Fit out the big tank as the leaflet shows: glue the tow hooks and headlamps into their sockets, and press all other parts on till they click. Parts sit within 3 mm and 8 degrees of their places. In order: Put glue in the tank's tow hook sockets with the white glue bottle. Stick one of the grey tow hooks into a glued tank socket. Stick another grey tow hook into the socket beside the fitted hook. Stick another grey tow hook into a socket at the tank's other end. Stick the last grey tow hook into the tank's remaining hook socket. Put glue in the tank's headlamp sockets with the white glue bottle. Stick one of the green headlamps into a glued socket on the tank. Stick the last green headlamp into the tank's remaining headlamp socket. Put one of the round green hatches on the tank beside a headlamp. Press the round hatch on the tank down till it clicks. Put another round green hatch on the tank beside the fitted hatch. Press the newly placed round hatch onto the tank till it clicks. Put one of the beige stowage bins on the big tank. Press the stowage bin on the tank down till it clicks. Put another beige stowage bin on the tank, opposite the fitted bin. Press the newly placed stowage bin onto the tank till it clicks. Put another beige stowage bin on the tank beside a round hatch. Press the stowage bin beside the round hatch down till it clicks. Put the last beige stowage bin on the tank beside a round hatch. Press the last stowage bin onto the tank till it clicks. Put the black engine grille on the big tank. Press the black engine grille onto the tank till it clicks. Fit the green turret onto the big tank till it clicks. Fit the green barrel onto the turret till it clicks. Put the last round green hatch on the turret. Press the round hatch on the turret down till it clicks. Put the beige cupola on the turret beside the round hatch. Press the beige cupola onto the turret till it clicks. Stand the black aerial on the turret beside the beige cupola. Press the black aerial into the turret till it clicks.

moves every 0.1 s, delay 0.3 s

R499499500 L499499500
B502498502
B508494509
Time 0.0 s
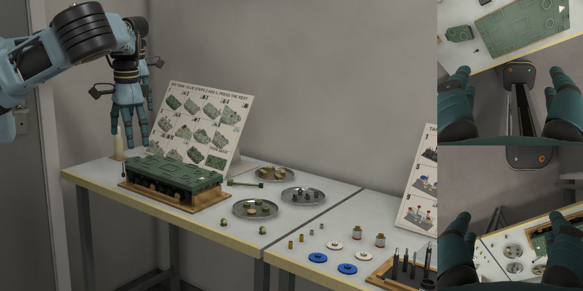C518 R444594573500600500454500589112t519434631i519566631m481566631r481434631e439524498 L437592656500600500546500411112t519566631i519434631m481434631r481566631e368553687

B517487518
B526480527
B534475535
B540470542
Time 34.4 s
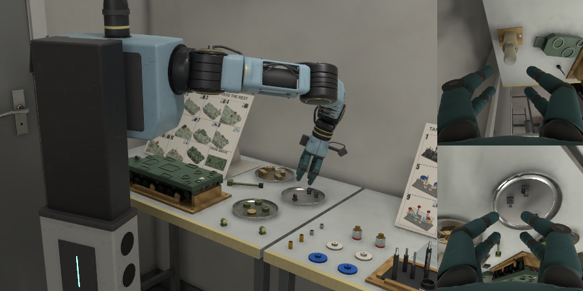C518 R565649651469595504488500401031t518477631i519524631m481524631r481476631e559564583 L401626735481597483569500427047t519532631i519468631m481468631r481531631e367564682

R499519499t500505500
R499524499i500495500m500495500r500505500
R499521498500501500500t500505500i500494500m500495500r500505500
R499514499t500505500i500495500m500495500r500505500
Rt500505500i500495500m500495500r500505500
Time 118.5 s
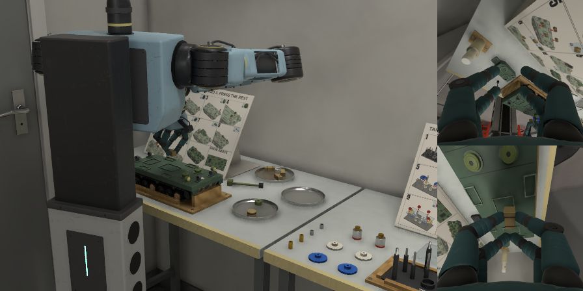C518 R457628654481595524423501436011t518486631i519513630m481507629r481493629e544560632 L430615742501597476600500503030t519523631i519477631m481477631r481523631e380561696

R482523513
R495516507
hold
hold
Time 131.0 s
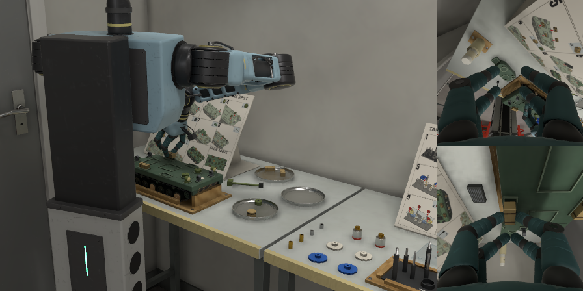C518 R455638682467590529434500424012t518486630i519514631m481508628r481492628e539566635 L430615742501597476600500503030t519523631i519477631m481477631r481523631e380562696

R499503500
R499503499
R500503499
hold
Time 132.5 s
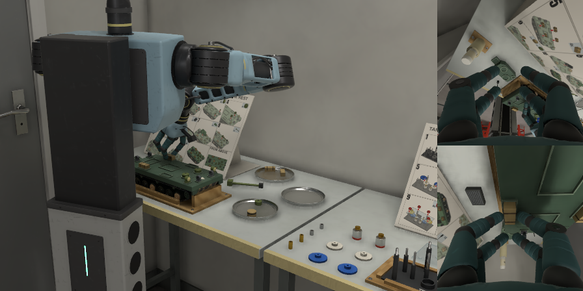C518 R455639682467590528434499425020t518482631i519518631m481512628r481489628e539567636 L430615742501597476600500503030t519523631i519477631m481477631r481523631e380562696

R511496510r500497501
R510501509m500502501r500498501
R507504506501500500500
R503507502
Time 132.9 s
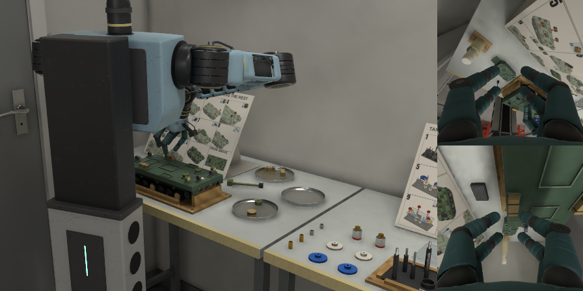C518 R456635683467590528434499425027t518478631i519522631m481520630r481480630e540565635 L430615742501597476600500503030t519523631i519477631m481477631r481523631e380562696

R501509500
R500510498
R501512499500500499500i500501501
R501512499i500502502
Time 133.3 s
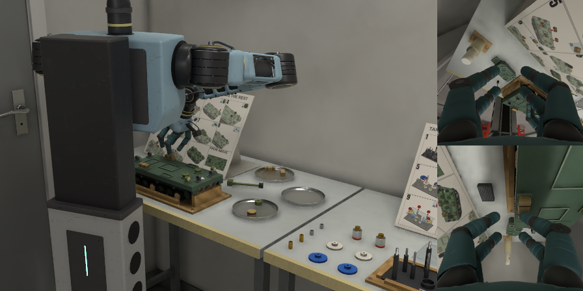C518 R459637686467590529434500425027t518478631i519521630m481522631r481478631e541565634 L430615742501597476600500503030t519523631i519477631m481477631r481523631e380562696

R502510500i500503503
R502502500i500504504e500497501
R502495500
R502494500i500505504
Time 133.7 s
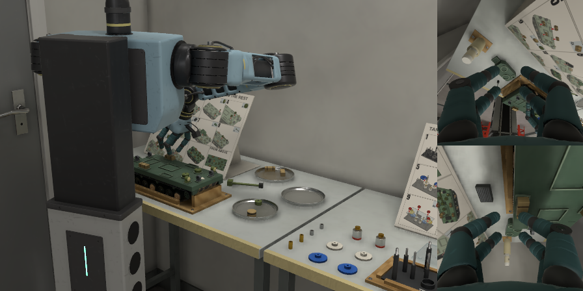C518 R458637685467590528434499425025t518478631i519519628m481522631r481478631e540566634 L430615741501597476600499503030t519523631i519477631m481477631r481523631e380562696

Ri500504503
Ri500501500
R499498497i500498499
hold
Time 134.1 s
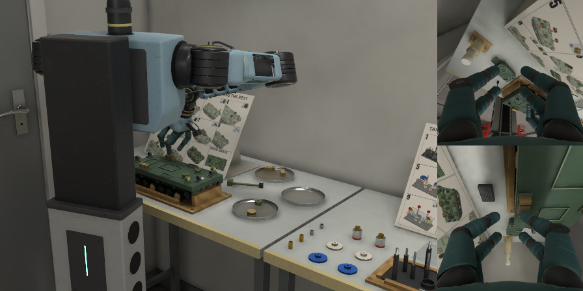C518 R459636686467590528434499425029t518478631i519524632m481522631r481478631e540564635 L430615742501597476600500503030t519523631i519477631m481477631r481523631e381562696

R501499497500501500500t500494501i500504499m500506500r500494500
R507498486500505500500t500493500i500506499m500507500r500493500
R515497472500511500500t500494500
R531500460500519500500
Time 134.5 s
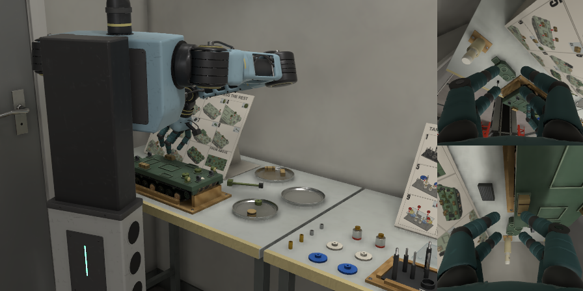C518 R459636686468590529434500425029t518478631i519523632m481522631r481478631e541564635 L430615742501597476600500503030t519523631i519477631m481477631r481523631e380562696

R547504458500524500500e534503453
R562507467500526500500r500499500e535501443
R570509481500525500500e531496441
R574510496500523500500e524495444
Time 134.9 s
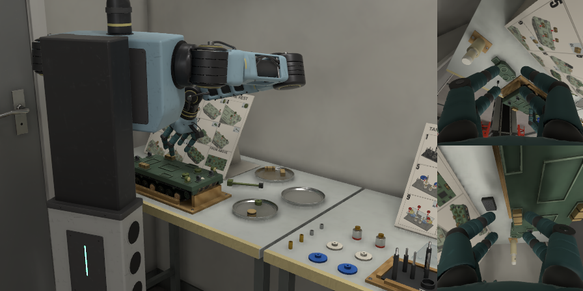C518 R466635677472590533423500436041t518471631i519529631m481529631r481472631e546564629 L430615742501597476600500503030t519523631i519477631m481477631r481523631e380562696

R576510507500521500500e516493453
R575509515500519499500e511493463
R574509520500517499500e507492474
R573509524500515499500
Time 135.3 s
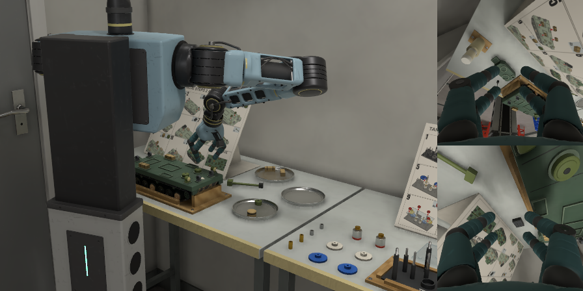C518 R490638671482590541408499461042t518471631i519529631m481529631r481471631e557564608 L430615742501597476600500503030t519523631i519477631m481477631r481523631e380562696

R572509527500514500500
R571509530500513499500
R569509531500513499500
R566510532501512499500
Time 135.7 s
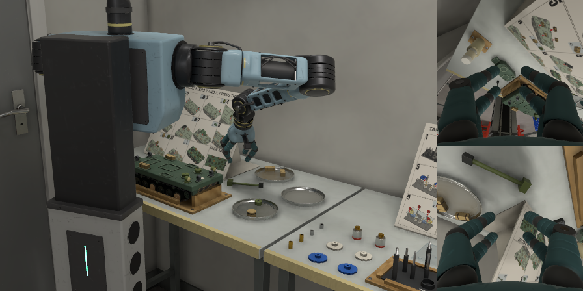C518 R517642679491590543402499480042t518471631i519529631m481529631r481471631e560561597 L430615742501597476600500503030t519523631i519477631m481477631r481523631e380562696

R560511530501510499500
R547512525501508499500
R532512518500506499500e495503518
R517508509
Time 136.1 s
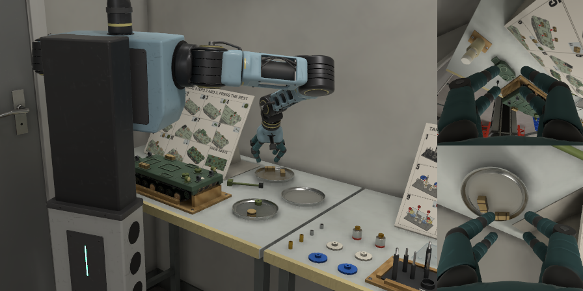C518 R541646690497590544400499495042t518471631i519529631m481529631r481471631e560562598 L430615742501597476600500503030t519523631i519477631m481477631r481523631e380562696

hold
hold
hold
hold
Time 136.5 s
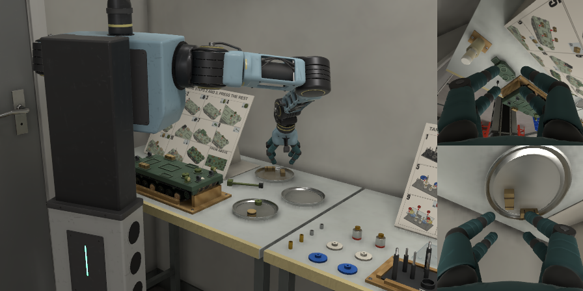C518 R552650696500590544400499502042t518471631i519529631m481529631r481471631e559563604 L430615742501597476600500503030t519523631i519477631m481477631r481523631e380562696

R499500500
hold
R499505500t500511500i500488500m500488500r500512500
R498514499t500512500
R498521499501499500500t500512500i500488500m500488500r500512500
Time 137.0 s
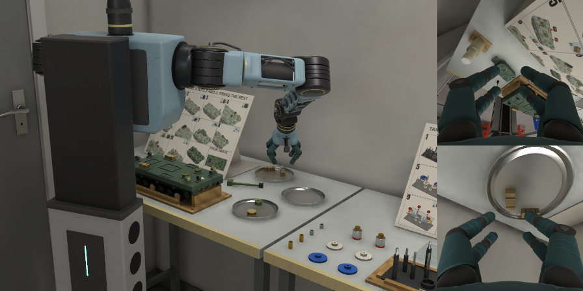C518 R553650696501590544400500502042t518471631i519529631m481529631r481471631e559563605 L430615742501597476600500503030t519523631i519477631m481477631r481523631e380562696

R499523499t500501499i500497499m500497499r500503499
R499517499t500505499i500492498m500492498r500508498
R499509499t500501500i500499500m500498500r500502500
Rt500504499i500494498m500494498r500506498
